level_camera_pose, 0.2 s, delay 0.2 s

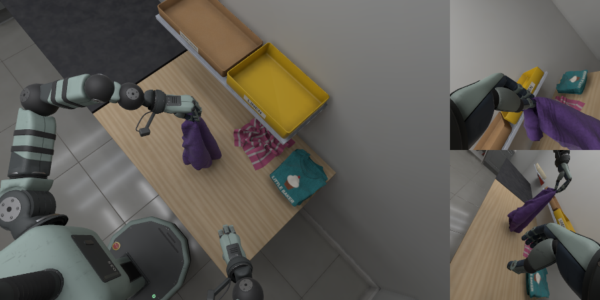R 45 813 -17, -4 100 8, -24 -9 97, 50, tips 13 8 105, 18 71 105, 3 71 105, -10 71 102. L -50 719 348, 43 90 0, -89 43 -12, 0, tips 13 -32 106, 18 -43 106, 4 -41 106, -10 -39 102. Base. Camera 1963, 5 95 32, 100 -6 0
R511703246496600508476491597050t500500500i500500500m500500500r500500500 L487680337543590500411543488000t500500500i500500500m500500500r500500500 B500500500

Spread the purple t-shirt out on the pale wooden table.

R513705249490599509490490599054t500497500i500501500m500502500 L488676337547588502413546485000t505464481i497522489m500511494
